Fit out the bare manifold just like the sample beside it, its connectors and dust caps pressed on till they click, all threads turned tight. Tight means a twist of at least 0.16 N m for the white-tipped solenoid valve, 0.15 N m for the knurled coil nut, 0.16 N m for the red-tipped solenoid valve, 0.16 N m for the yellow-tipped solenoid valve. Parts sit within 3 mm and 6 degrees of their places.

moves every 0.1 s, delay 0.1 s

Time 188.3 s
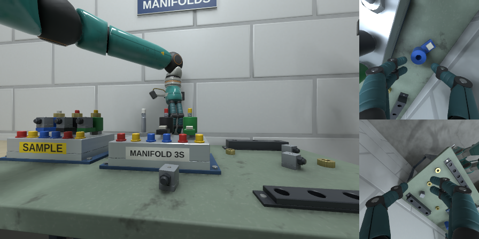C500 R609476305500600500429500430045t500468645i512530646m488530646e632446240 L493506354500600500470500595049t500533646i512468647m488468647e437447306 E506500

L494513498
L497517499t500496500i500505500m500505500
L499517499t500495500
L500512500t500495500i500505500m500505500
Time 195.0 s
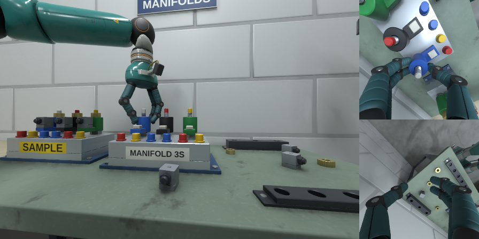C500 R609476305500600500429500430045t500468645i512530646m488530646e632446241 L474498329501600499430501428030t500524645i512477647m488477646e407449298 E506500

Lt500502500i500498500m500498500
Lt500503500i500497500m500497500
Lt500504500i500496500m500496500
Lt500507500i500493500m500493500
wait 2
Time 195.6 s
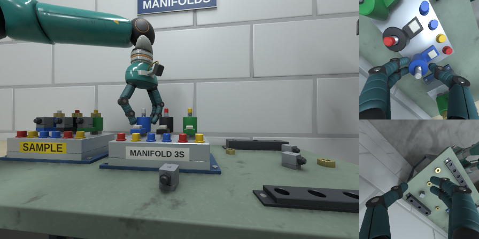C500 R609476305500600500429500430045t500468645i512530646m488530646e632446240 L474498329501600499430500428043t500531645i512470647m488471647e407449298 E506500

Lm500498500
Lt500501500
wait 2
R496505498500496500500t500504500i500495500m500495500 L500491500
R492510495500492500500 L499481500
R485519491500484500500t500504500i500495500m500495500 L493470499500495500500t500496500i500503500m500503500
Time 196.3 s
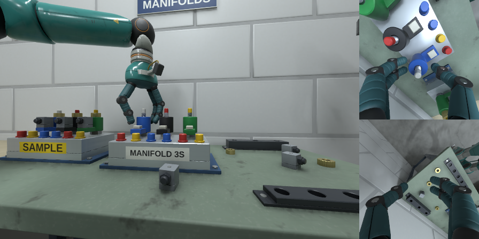C500 R608477305500600500432500427041t500470645i512528646m488528647e632446240 L474495329501600499430500428049t500533645i512468647m488468646e407448298 E506500

R478527487500477500500t500500501i500499500m500499500 L482463498500489501500t500498500i500502500m500502500
R472533484500472500500t500504499i500497499m500497499 L464468498500479501500t500495499i500504499m500504499
R469537483500469500500t500502500i500499500m500499500 L448479498500469500500t500501500i500501500m500501500e465491474
R472539484500472500500t500505499i500496499m500496499 L440486497500463500500t500501500m500499500e461492468
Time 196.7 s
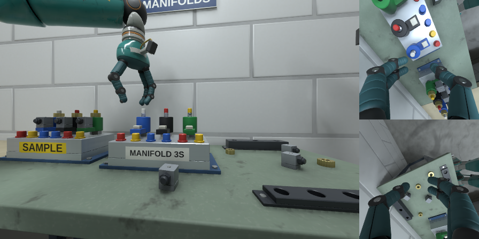C500 R599488300500600500457500410035t500472645i512525646m488525646e633448237 L466482328501600500444500417044t500531645i512470647m488470646e402443294 E506500

R478540487500478500500t500500501i500500501m500500501 L438487496500462500500
R488540493500487500500t500504500i500497500m500497500 L439487496500462500500i500499500
R495538498500495501500t500499501i500502501m500501501 L439487497499462501500
R499529500m500501500 L439487498499463501500
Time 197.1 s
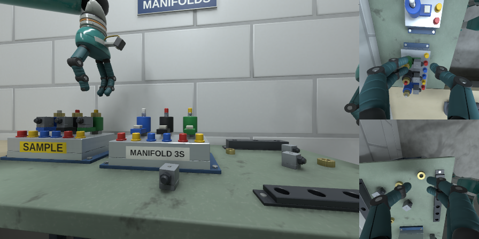C500 R590507294501600500490500401029t500476645i512523646m488523646e635451236 L436475326501600501505500400045t500531645i512470647m488469646e383442276 E506500

R500518500 L442488498500465501500
R500509500t500499500i500501500 L454493497500471500500
L468499498500480500500
L483508500500489501500
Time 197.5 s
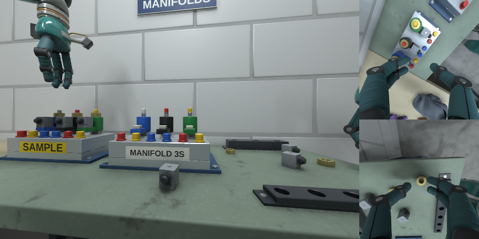C500 R590514294500600500490500400032t500475646i512524647m488524646e635452236 L415472325501600500548500412045t500531645i512469647m488469646e377443268 E506500

L494514500
L499511500
hold
hold
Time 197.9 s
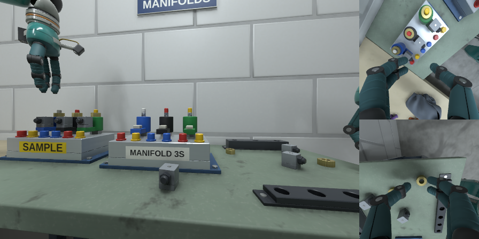C500 R590514294500600500490500400032t500475646i512525647m488524646e635452236 L410476325500600500556500417045t500531645i512469647m488469646e375444265 E506500

hold
R500505498
R500511496t500505500i500496500m500496500
R500514497i500495500m500495500
R501512499t500505500i500495500
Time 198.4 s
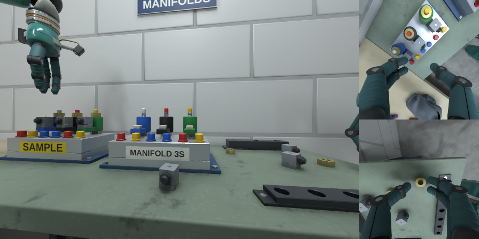C500 R589517293500600500490500400028t500477646i512523647m488523646e635452235 L410476325500600500556500417045t500531645i512469647m488469646e375444265 E506500

R500508500t500505500i500495500m500495500e499498501
Rt500505500i500495500m500495500
Rt500505500i500495500m500495500
Rt500500499i500495500m500501500
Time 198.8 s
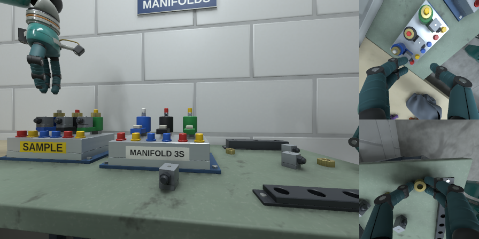C500 R590520293500600500490500400019t500481646i512518647m488519647e635452235 L410476325500600500556500417045t500531645i512469647m488469646e375444265 E506500

Rt500502499i500499499m500498499
R500500500t500508497i500496498m500494498
R500495500t500513496i500493497m500491497
R500490500t500511497
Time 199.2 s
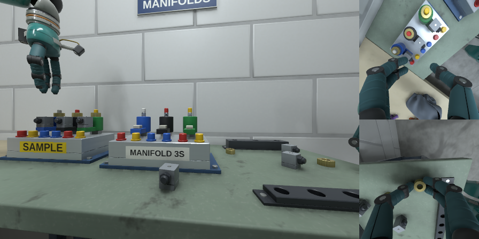C500 R589520293500600500490500400017t500483645i512516646m488518647e635452235 L410476325500600500556500417045t500531645i512469647m488469646e375444265 E506500

R500488500
R500489500
Rt500509496
R500498500
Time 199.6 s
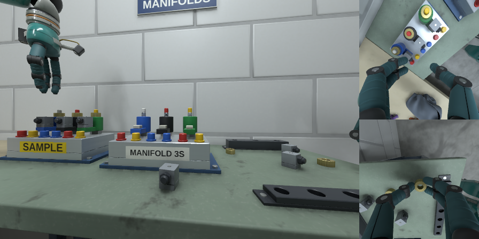C500 R590515293500600500490500400016t500483646i512516646m488518647e635451235 L410476325500600500556500417045t500531645i512469647m488469646e375444265 E506500

hold
R500500500
R499500501500499500500
R494497503500498500500
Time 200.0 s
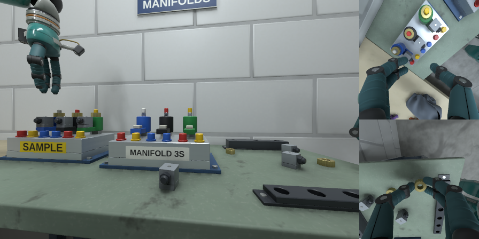C500 R590515293500600500490500400016t500483645i512516646m488518647e635451235 L410476325500600500556500417045t500531645i512469647m488469646e375444265 E506500

R486493506500495500500
R472488511500491500500 L500500500
R460482516500487500500
R453479519500485500500
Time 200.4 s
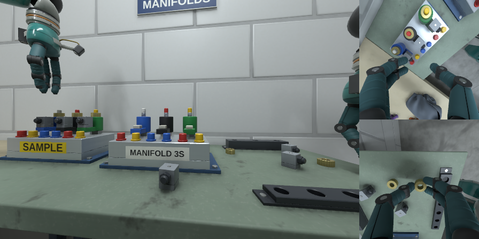C500 R581511297500600500501500400016t500483645i512516646m488518647e631451246 L410476325500600500556500417045t500531645i512469647m488469646e375444265 E506500

R450477520500484500500e474496549
R449477520500483500500e470493547
R449477520500483500500e465492545
R449477519500484500500
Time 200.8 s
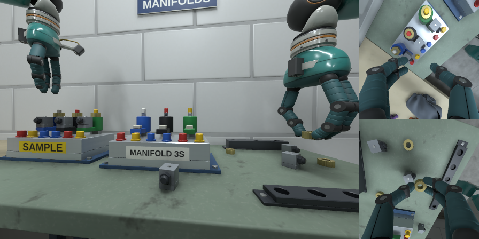C500 R559501306500600500525500403016t500483645i512516646m488518647e618449267 L410476325500600500556500417045t500531645i512469647m488469646e375444265 E506500

R449478520500484500500
R449477520501483500500
R449477520501483500500e453489529
R449477520501483500500e451487524
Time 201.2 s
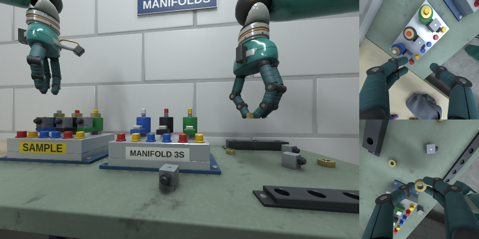C500 R536491315500600500549500413016t500483645i512516646m488518647e598446283 L410476325500600500556500417045t500531645i512469647m488469646e375444265 E506500

R450478520500484500500e448489521
R453479519500485501500t500510497i500492498m500490497e450490516
R458482517501486501500t500511496i500492497
R470492512501490500500t500512495i500491497m500489496
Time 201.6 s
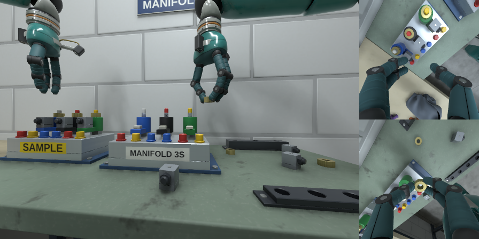C500 R517482323500600499566499425016t500483645i512516646m488518647e581442289 L410476325500600500556500417045t500531645i512469647m488469646e375444265 E506500

R482504507501494500500t500513495m500488496
R492512503i500491497
R499515501
R501510500
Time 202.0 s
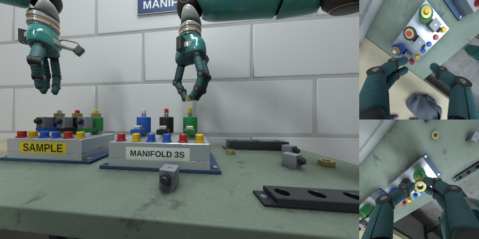C500 R508483326500600500574500433015t500484645i512515646m488517647e571444292 L410476325500600500556500417045t500531645i512469647m488469646e375444265 E506500

R500503500
R500500500
hold
hold
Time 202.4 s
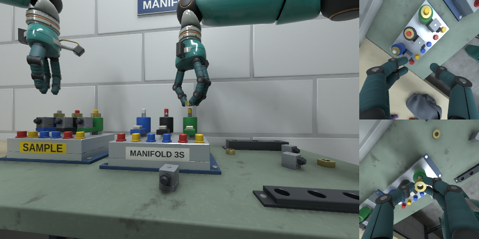C500 R508485326500600500574500432015t500484645i512515646m488517647e572444292 L410476325500600500556500417045t500531645i512469647m488469646e375444265 E506500

R500505501498500500500
R500509502497500500500
R500512501
R500513500499500500500
R500512500
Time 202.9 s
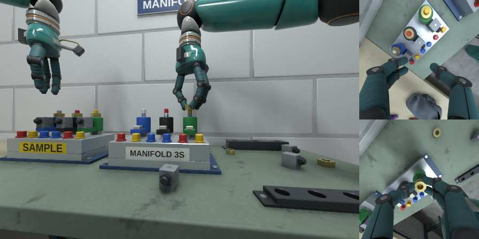C500 R508489327500600497574498432015t500484645i512515646m488517647e571447293 L410476325500600500556500417045t500531645i512469647m488469646e375444265 E506500

R500509500
hold
R500502500
hold
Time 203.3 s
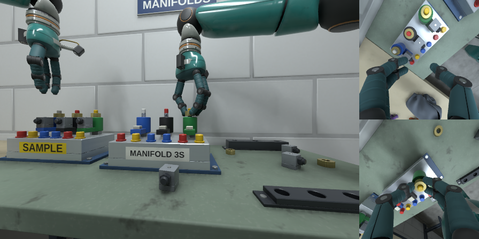C500 R508492327500600497574498432015t500484645i512515646m488517647e572448294 L410476325500600500556500417045t500531645i512469647m488469646e375444265 E506500

hold
R500502501500514500500e501497499
R501502501500531500500t500513495i500490497
R501501500499544500500e504493497
R502501500499553500500
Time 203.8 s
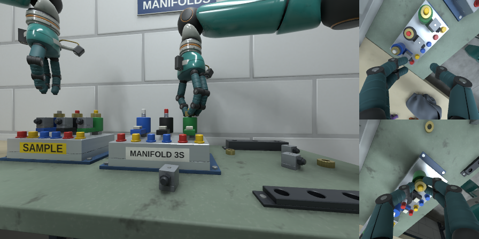C500 R508492327499600497550498414015t500484645i512515646m488517647e572447293 L410476325500600500556500417045t500531645i512469647m488469646e375444265 E506500

R502501500500557500500i500490496
R501502500500557500500e504493497
R501501500499558500500
R501501500499558500500
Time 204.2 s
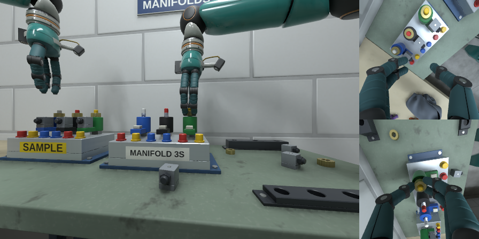C500 R509492327497600499470498405015t500484645i512515646m488517647e574444292 L410476325500600500556500417045t500531645i512469647m488469646e375444265 E506500

R501501500499558500500e503491496
R501501500500557500500
R501501499500557500500e501488495
R500501500500557500500
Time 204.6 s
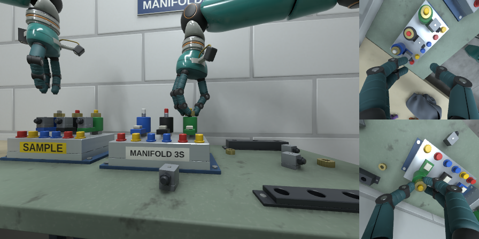C500 R509492326497600501408498461015t500484645i512515646m488517647e575440290 L410476325500600500556500417045t500531645i512469647m488469646e375444265 E506500

R500501500499557500500
R500501500499557500500e497489496
R500501500500557500500
R500501500500557500500e495487495
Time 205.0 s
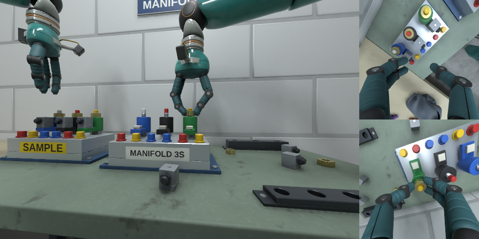C500 R509492325500600503415498553015t500484645i512515646m488517647e574435288 L410476325500600500556500417045t500531645i512469647m488469646e375444265 E506500

R500501500500558500500
R499501501500557500500
R499501501499557500500e492489495
R500501501499557500500
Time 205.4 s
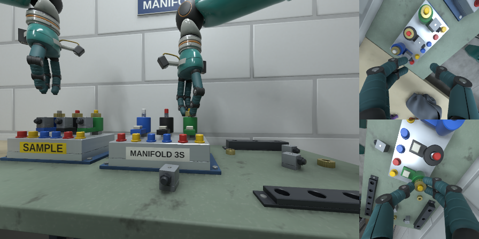C500 R508492325502600502485498599015t500484645i512515646m488517647e571430286 L410476325500600500556500417045t500531645i512469647m488469646e375444265 E506500

R500501501500557500500
R500501501500557500500e492489495
R500501502500557500500
R500501502500557500500
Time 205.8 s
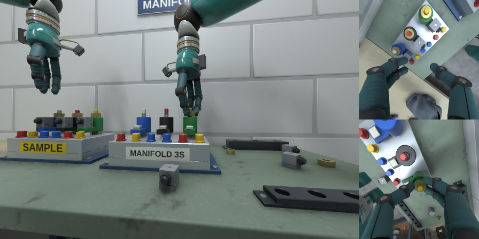C500 R508492326503600500565498576015t500484645i512515646m488517647e567425284 L410476325500600500556500417045t500531645i512469647m488469646e375444265 E506500

R500500502500557500500e491490494
R500500502500555500500t500510496i500493498m500491497
R501501502500548500500t500504499i500498499m500497499
R501500502500537500500t500499500i500501500m500501500e495492495
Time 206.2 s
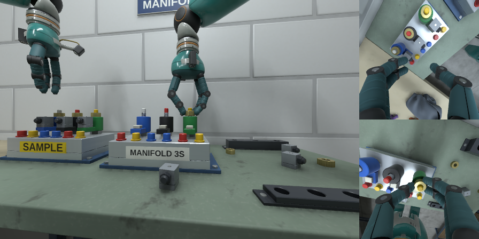C500 R508492326503600498599497514016t500483645i512515646m488517647e564422282 L410476325500600500556500417045t500531645i512469647m488469646e375444265 E506500

R500500501500521500500t500498500i500502500m500502500
Rt500497500i500503500m500503500
R500501500500501500500t500496500i500504500m500504500
Rt500495500i500506500m500505500
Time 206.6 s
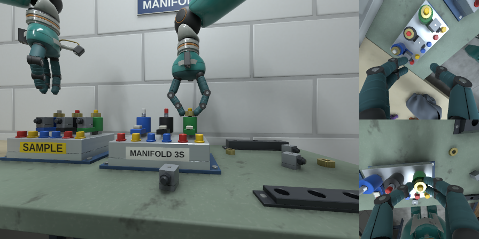C500 R508492326502600498599497487023t500479646i512518646m488521647e563420281 L410476325500600500556500417045t500531645i512469647m488469646e375444265 E506500

Rm500503500
Rm500501500
R500500500500497500500
R500500500500485500500
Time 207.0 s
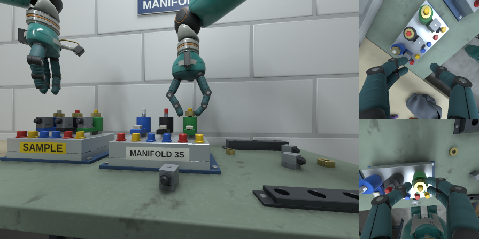C500 R508492326502600498599497489030t500476646i512523646m488524647e563420281 L410476325500600500556500417045t500531645i512469647m488469646e375444265 E506500

R500500499500470500500
R500500499500456501500e507507504
R500500499500447501500
R500500498501444500500
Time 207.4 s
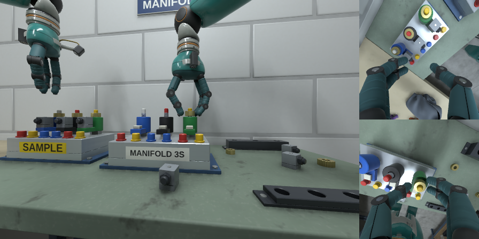C500 R508492326502600499588498548030t500476646i512523646m488524647e566424283 L410476325500600500556500417045t500531645i512469647m488469646e375444265 E506500

R501500498501443500500e508509505
R501500499500443500500
R501500499500443500500e508510505
R502500500500442500500
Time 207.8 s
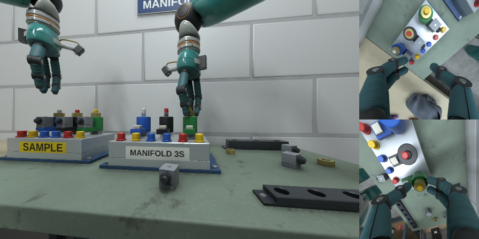C500 R508492326502600501521498598030t500476646i512523646m488524647e570428285 L410476325500600500556500417045t500531645i512469647m488469646e375444265 E506500

R502500500500442500500e508510504
R502501500500443500500
R501500500500443500500e506510504
R501500500500442500500
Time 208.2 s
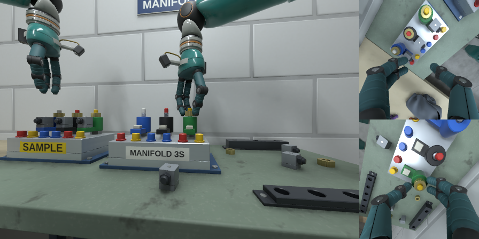C500 R509492326500600502447498585030t500476646i512523646m488524647e572432287 L410476325500600500556500417045t500531645i512469647m488469646e375444265 E506500

R500500501500442500500e503510504
R501500501500443500500
R500500501500443499500
R500500502500443499500e500509504
